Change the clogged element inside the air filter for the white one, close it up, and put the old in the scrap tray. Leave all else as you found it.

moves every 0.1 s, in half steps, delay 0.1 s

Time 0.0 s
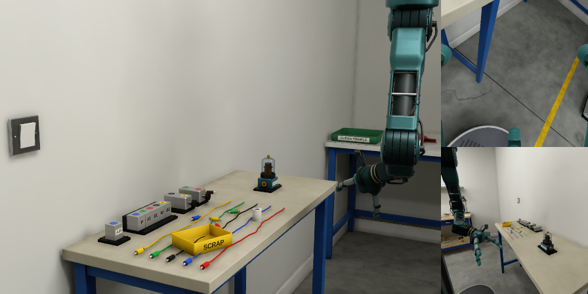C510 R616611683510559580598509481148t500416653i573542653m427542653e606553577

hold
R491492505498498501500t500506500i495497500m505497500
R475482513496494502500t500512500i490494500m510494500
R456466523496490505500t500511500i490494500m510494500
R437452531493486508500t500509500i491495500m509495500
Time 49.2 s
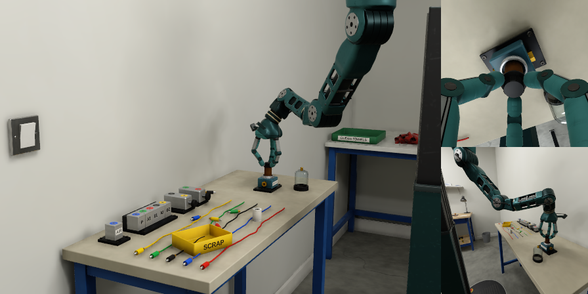C510 R541597738500600500599500488030t500476652i520511652m481511652e580548673

R497500499500610500500t500504500i496498500
R499500498500604500500t500504500m504498500
R498498501503566501500t500504500i497498500m503498500
Rt500502499i496498498m503498498
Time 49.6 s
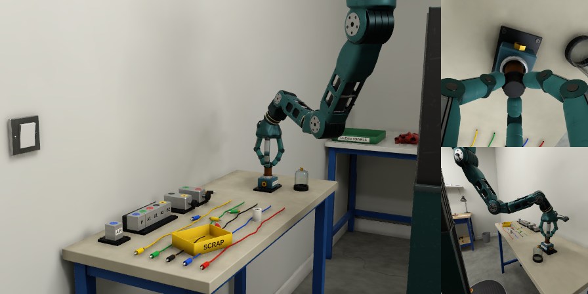C510 R541597738500600500563500422024t500479652i517510652m483510652e579552665

Rt500506497i490494495m509495495
Rt500508496i488493494m511494494
R500500500500492500500i489494495m510494495
R499500498499454498500i490494495
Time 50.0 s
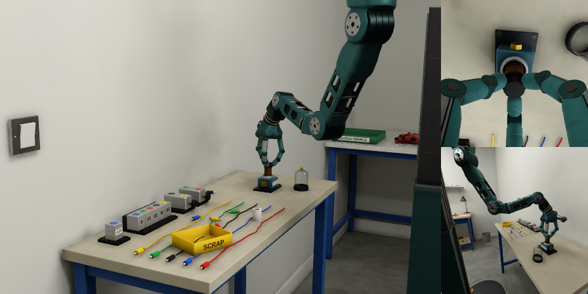C510 R541597738500600501560501420020t500481651i516509652m484509651e579552665

R499500498497412499500
R500500500498394501500i489494494m510494495
R500500500498390501500t500508496i488493493m511493494
R500500500500388500500t500510496i486492492m513492493
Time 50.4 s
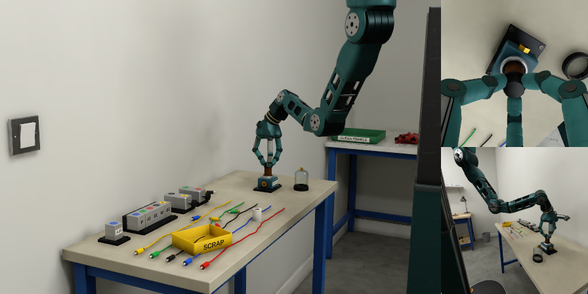C510 R541598738500600500596500471020t500481651i516509652m484509651e580547673

R499500498500388500500t500508497i489493494m511494495
R499500498500388500500t500503499i496498498m504498498
R499498498498404501500t500499500i501500500m499500500
R499500498498480501500t500498500i501501500m499501500
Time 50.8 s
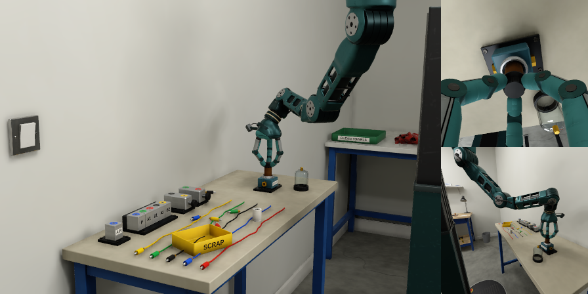C510 R541597738500600501586499551021t500481651i516509652m484509651e576536685

R500500500500564500500t500497500i501501500m498501500
R502500499500604500500t500497500i502501500m498501500
R501498497501612502500t500497500i503502500m497502500
R499498498501612502500i504502500m497502500
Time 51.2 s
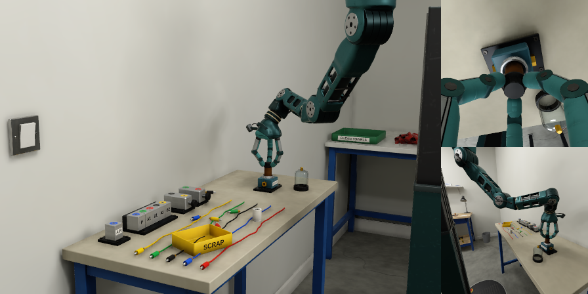C510 R541597738500600500600500509026t500478651i518510652m482511652e580545676

R499500498500612500500t500501501i498499501m501499501
R497502499500612500500t500503501m503498501
R498500501502604499500
R497498499502564499500t500504501i497498500m504498500
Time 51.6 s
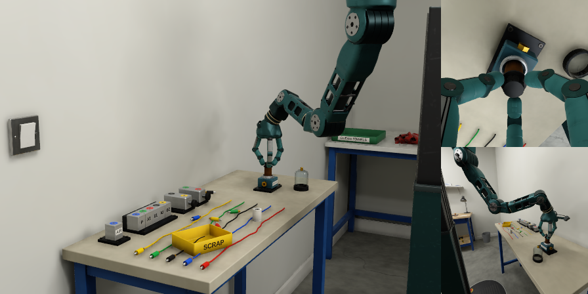C510 R541598738500600500574500432026t500479652i518510653m482511653e579552666

R499500498500514500500t500502499i496497498m504498498
R501502497500456500500t500506497i490494495m509495495
R502502499500412500500t500508495i487492493m511494494
R500500500500392500500t500509496
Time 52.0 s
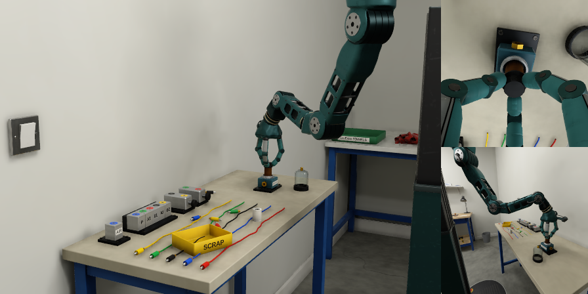C510 R541598738500600500577500436021t500480652i516509652m485509651e580551667

R500498500500390500500t500510495i486492492m511493494
R500498500498388501500t500511495i484491491m513492493
R498498501498388501500t500509497i488493494m510494495
R498498501500388500500t500503499i496497498m504498498
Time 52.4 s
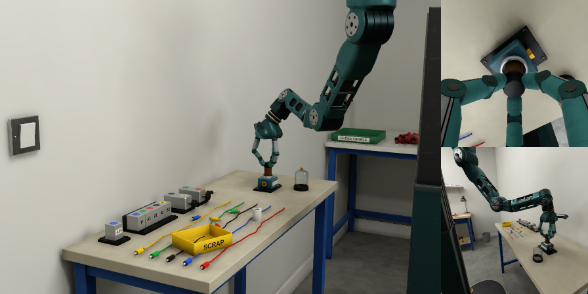C510 R541598738500600500599500513020t500481651i516509652m485509651e579542679

R497498499501404502500t500499500i501500500m499500500
R497498499500482500500t500498500i501501500m499501500
R500500500500564500500t500497500i502501500m498501500
R501500497500604500500t500497500i502501500m499501500
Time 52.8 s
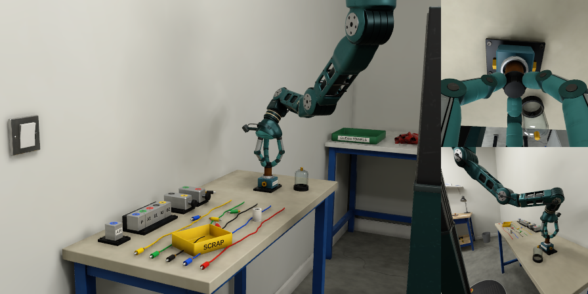C510 R541597738501600500588499548024t500479652i517510653m483510652e578540682

R501498497500612500500t500496500i504502500m497502500
R499498498501612502500t500498500i504503500
R500500500501612502500t500502501i497498500m502499501
R498502501500610500500t500504501
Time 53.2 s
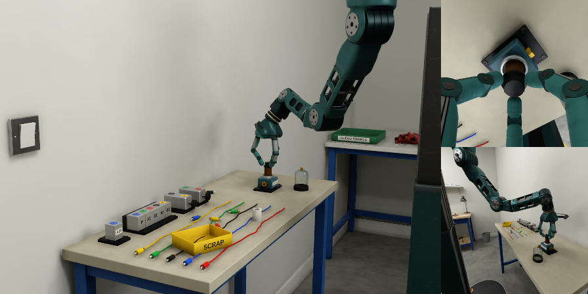C510 R541597738500600500595500467031t500476652i521512653m480511652e580550670

R497502499500602500500t500504500
R497500499502564499500t500501499i499499499m502499499
R499500498502516499500t500504498i494497497m506497497
R501500497500458500500t500508496i489493494m511493494
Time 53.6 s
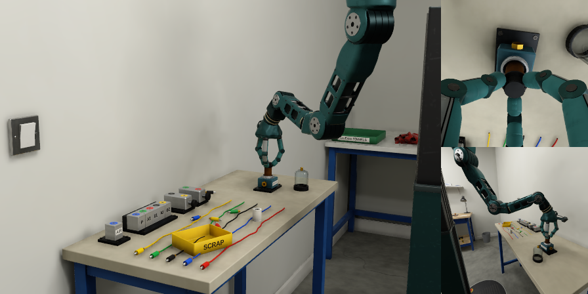C510 R541597738500600500561500420024t500479652i517510653m483510653e578552665

R502500499500412500500t500507498i490494496m509495496
R500500500500392500500t500508497i489494495m509495496
R500500500498388501500t500509497i488493494m511494495
R500500500498388501500t500510495i486492492m513493493
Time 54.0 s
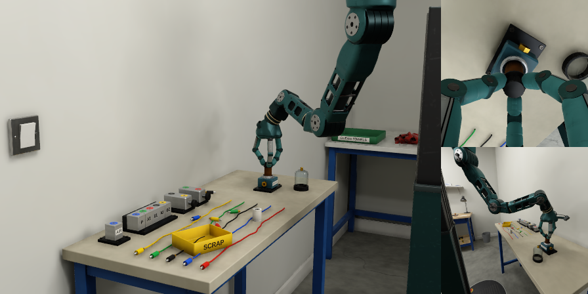C510 R541597738500600500596500472021t500481652i516509652m485509652e580548673

R500500500500390500500t500508497i489493495m510494495
R498500501500390500500t500502499i496498498m503498498
R497498499498404501500t500499500i501500500m499500500
R499498498498480501500t500498500i501501500m499501500
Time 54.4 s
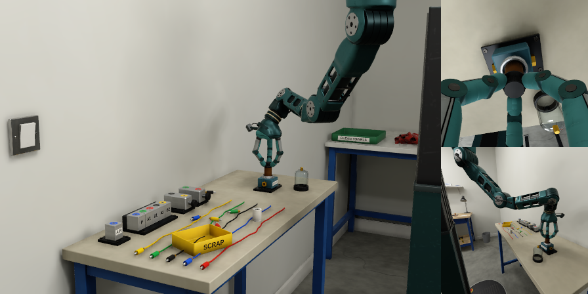C510 R541597738500600500586500550021t500481652i517510652m484509652e576536685

R500500500500564500500t500497500i502501500m498501500
R502500499502604499500t500497500i502501500m498501500
R501498497500612500500t500496500i505503500m495503500
R499498498501612502500
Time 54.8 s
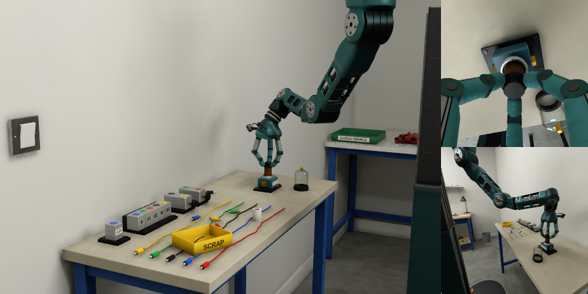C510 R541597738501600500600499509027t500478652i519511652m482510652e579545676

R497500499503612501500t500502501i497498500m503499500
R497502499500610500500i496498500m504498500
R498500501500604500500t500504500
R498498501503566501500t500503500
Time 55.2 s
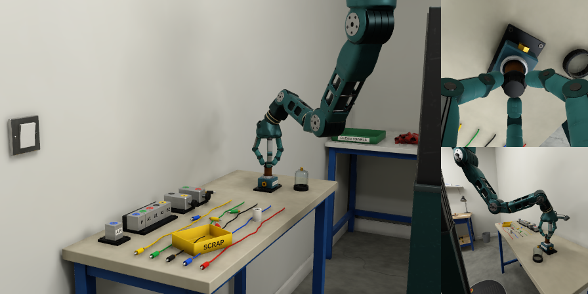C510 R541597738500600499574499433026t500478653i518511653m482510652e579552666

Rt500504498i495497498m505497498
Rt500508497i489494495m510494495
Rt500509496i488493494m511494494
R500500500499492498500
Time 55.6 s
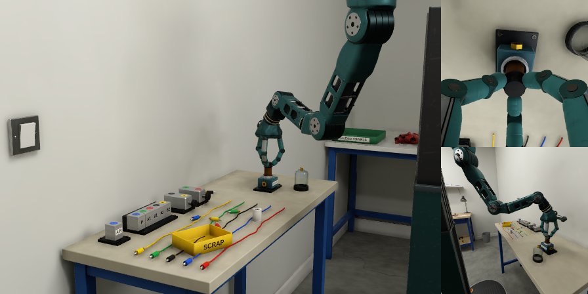C510 R541597738500600501560501420021t500481652i516509652m484509652e578552665

R499500498499454498500m510494495
R502500499498412501500
R502500499498392501500t500509496i488493494m511494495
R500500500500390500500t500510496i486492493m512493494
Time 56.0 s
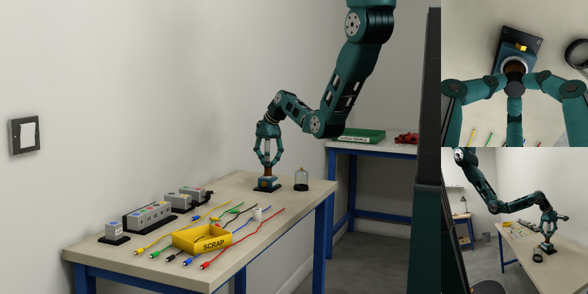C510 R541597738500600500588500452020t500481652i516509652m485509651e580549670

R500500500500388500500t500511495i485491492m513492493
R500500500500388500500
R500500500498388501500
R500500500498396501500
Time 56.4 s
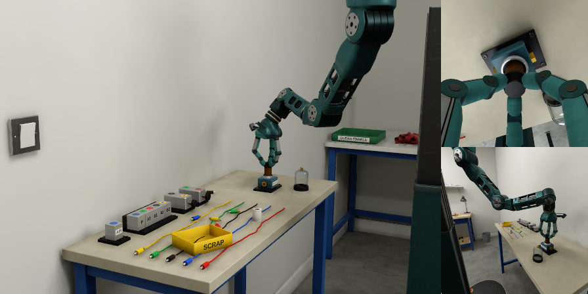C510 R541597738500600501594499533019t500482651i516509652m485509651e577539683

R500498500498436501500
R500494500500476500500
hold
hold
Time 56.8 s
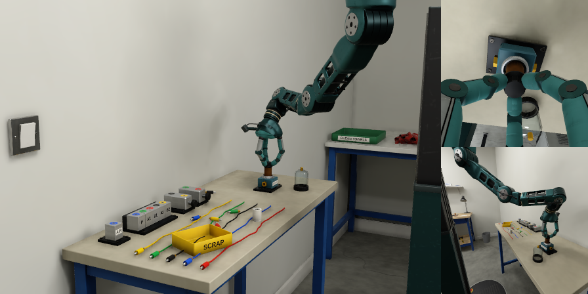C510 R541597738500600500574500567019t500482651i516509652m485509651e575534687

hold
hold
R494488494500514500500
R490478485500524500500
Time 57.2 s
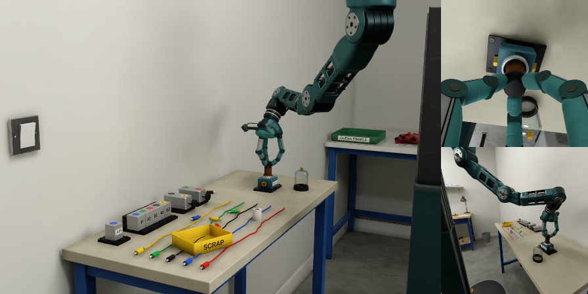C510 R541596738500600500575500566019t500482651i516509652m485509651e576535686

R482484466500518500500
R474496451500510500500
R464506433500508500500
R457510423500510500500
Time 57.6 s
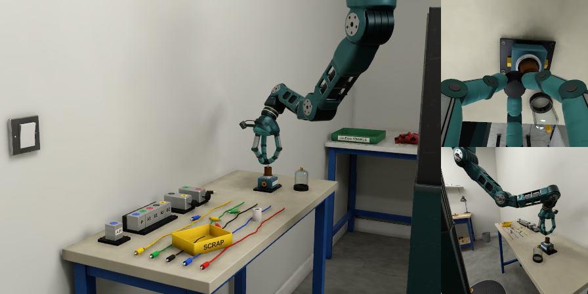C510 R537594730500600500583500556019t500482651i516509652m485509651e575543677

R458524425500512500500
R464540436500514500500
R477562456498516501500
R489578479498516501500
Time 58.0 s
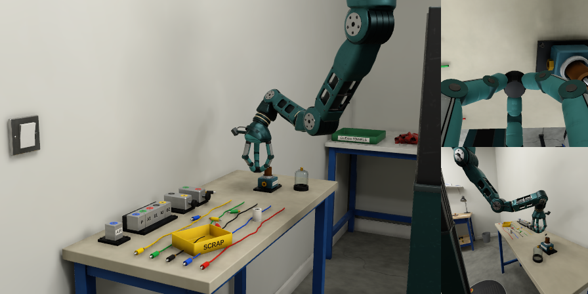C510 R528600715500600500588500548019t500482651i516509652m485509651e575551665

R498580492500514500500
R501568497500512500500
R500548500501510502500
R500530500t500508496i489493494m510494495
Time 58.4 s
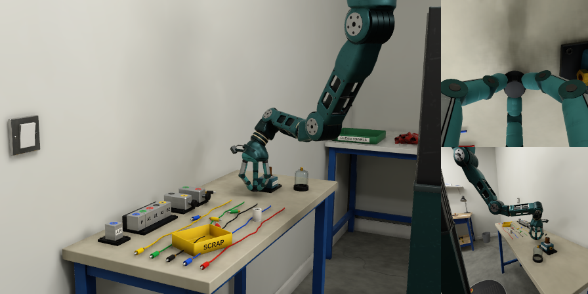C510 R527616713500600499592500539019t500482651i516509652m485509651e576552663

R500514500t500503499i496497498m503498498
Rt500499500i501500500m499500500
Rt500499500i501501500
R500502500t500498500i502501500m499501500
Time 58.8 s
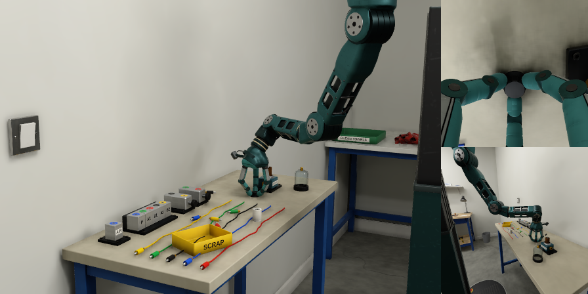C510 R527619713500600500593500538022t500481652i517510652m484509652e576552663

Rt500498500i502501500m498501500
Rt500494500i505503500m494503500
Rt500494500i505503500m494504500
R500496500t500498500i502501500m497502500
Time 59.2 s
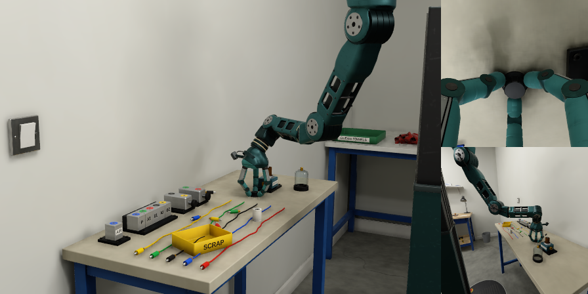C510 R527619713500600500593500538030t500476652i520512652m480511652e576553663

R500480500500498500500t500495501i504502501m495503501
R500458500500496500500
R500434500500492500500
R501418502500488500500i502501500
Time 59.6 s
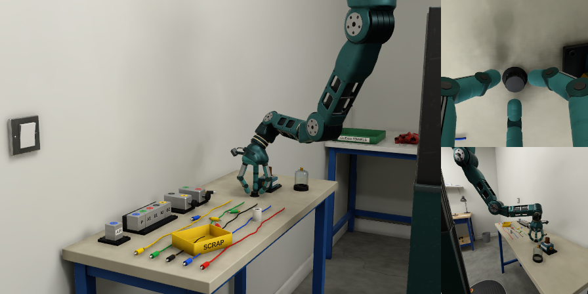C510 R527613713500600500592500540040t500471653i524514653m475514652e576553662

R507416514499486498500
R515426528499486498500
R526448549500484500500
R535470565500482500500
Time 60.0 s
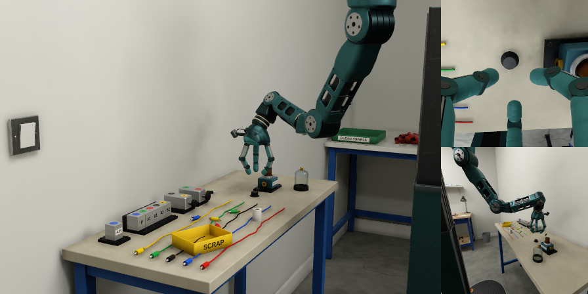C510 R530596717500600501587500549042t500470653i526515653m475515652e575548669

R539484574499484498500
R541492573499484498500
R535500563500486500500
R528508549500490500500
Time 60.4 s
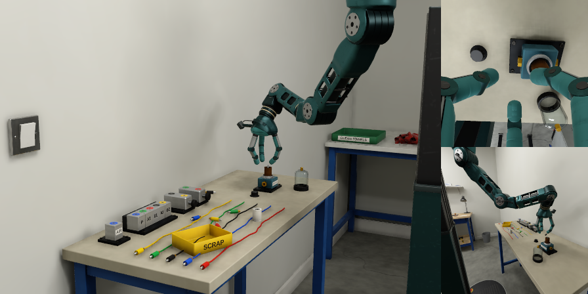C510 R538593733500600500580500560042t500470653i526515653m475515652e575538683

R515526528
R507540512
R501544502
R500536500t500503500i498499500m502499500
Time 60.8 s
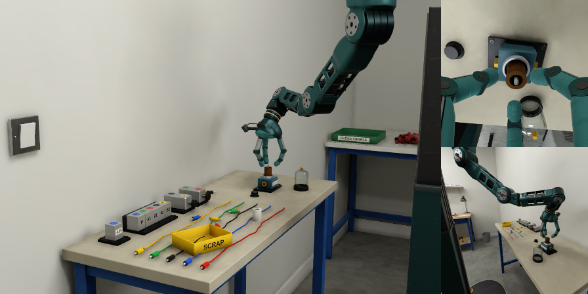C510 R541599738500600500578500562042t500470653i526515653m475515652e576534687

R500522500t500506500i495497500m504498500
hold
Rt500506500i495497500m504498500
Rt500505500i495497500m504498500
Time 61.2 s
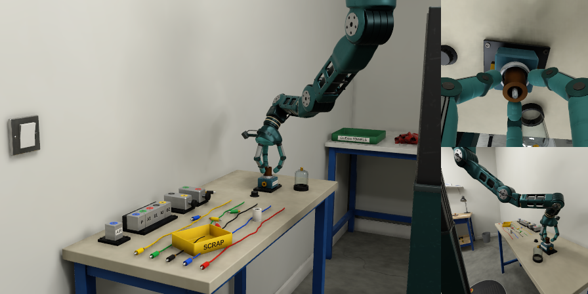C510 R541603738500600500578500562033t500476653i522512653m478513652e576534688

R499500498m504498500
R499500498500498500500t500502499i498499499m502499499
Rt500506497i493496496m507496497
Rt500507496i491495495m508495496
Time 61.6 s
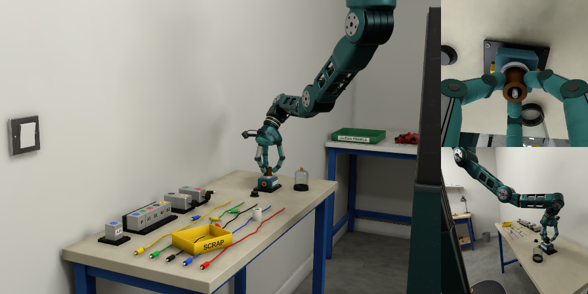C510 R541603738500600500578500563026t500480653i519511653m481511652e575534687

R500498500500502500500t500507497
R500480500500514500500t500508497i490494496m509495496
R500460500500526500500i489494495
R500450500500534500500
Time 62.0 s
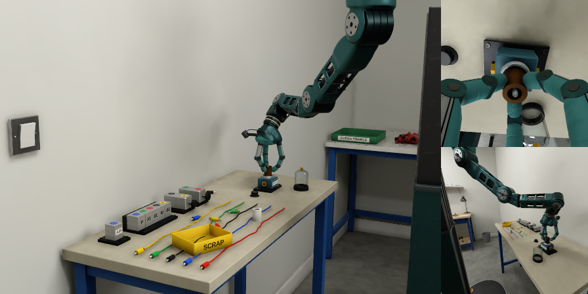C510 R541600738500600500582500557023t500481652i517510652m483510651e576536685

R499448498500536500500
R498452492501530502500
R493460483501522502500
R485476463501510502500
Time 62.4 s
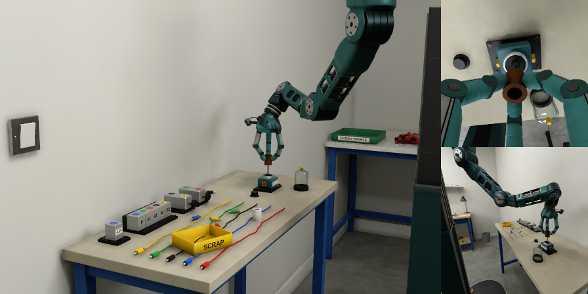C510 R541590737499600501593500537023t500481652i517510652m483510651e578541680

R476488442500496504500
R469498424501482506500t500508497m510494495
R465502412503474505500
R461506405504470507500
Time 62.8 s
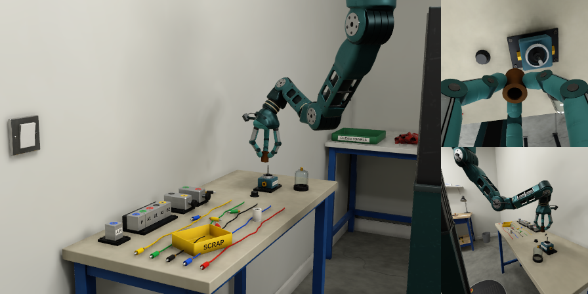C510 R535587724496600502591503542023t500481652i517510652m483510651e577549670

R460508403505468509500t500510496i487493494m512493494
R459510402505468509500t500511495i486492493m513492493
R459510402504468507500t500510496i487493494m511493495
R460510403504468507500t500508497i490494496m509495496
